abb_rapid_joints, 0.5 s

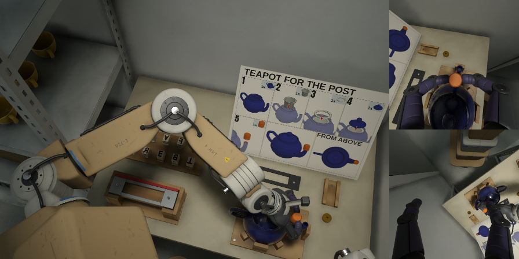R joints 134 19 -112 103 -75 38 81, 369 -180 1125, 0 0 -100, 0 100 0, 126, tips 0 -74 146, 0 74 147. L joints 99 1 -120 86 -38 -19 -131, 505 -17 938, 50 -34 -80, -57 -82 -1, 18, tips 0 20 129, 0 -15 130. Torso joints 541. Base. Camera 146 -128 1954, 24 42 -87, 83 -56 -4
T_ROB_R: MoveAbsJ [134.3,19.3,-112.3,102.9,-74.6,38.2,80.7], vmax, fine, tool0;
T_ROB_R: g_MoveTo 126.1;
T_ROB_R: Set_thumb [0.0,-74.4,146.1];
T_ROB_R: Set_index [0.0,73.6,146.7];
T_ROB_L: MoveAbsJ [99.0,0.9,-119.7,86.3,-37.6,-19.1,-131.3], vmax, fine, tool0;
T_ROB_L: g_MoveTo 18.2;
T_ROB_L: Set_thumb [0.0,19.7,129.3];
T_ROB_L: Set_index [0.0,-15.1,130.2];
Set_torso [540.6];
Set_base [0.0,0.0,0.0];

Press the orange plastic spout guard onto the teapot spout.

T_ROB_R: MoveAbsJ [134.5,19.3,-112.3,102.8,-74.7,38.4,80.6], vmax, fine, tool0;
T_ROB_L: MoveAbsJ [98.9,1.7,-120.4,86.5,-35.9,-18.7,-132.2], vmax, fine, tool0;
T_ROB_L: g_MoveTo 3.5;
T_ROB_L: Set_thumb [0.0,10.2,124.6];
T_ROB_L: Set_index [0.0,-0.6,122.6];
Set_torso [539.4];
